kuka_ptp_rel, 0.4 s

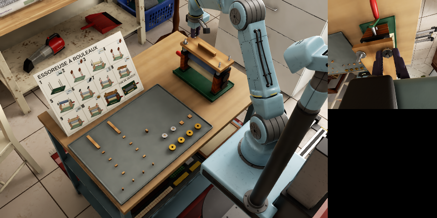R joints 22 36 6 81 -25 74 -35, 608 -184 208, 0 0 -100, -3 -100 0, 21. Torso joints 498. Base. Camera -168 756 1168, 45 -43 -78, -69 -72 0

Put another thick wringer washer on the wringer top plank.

PTP_REL {A1 -0.01, A2 0.55, A3 0.00, A4 0.52, A5 0.35, A6 -1.29, A7 0.52}
GRIP(0.3)
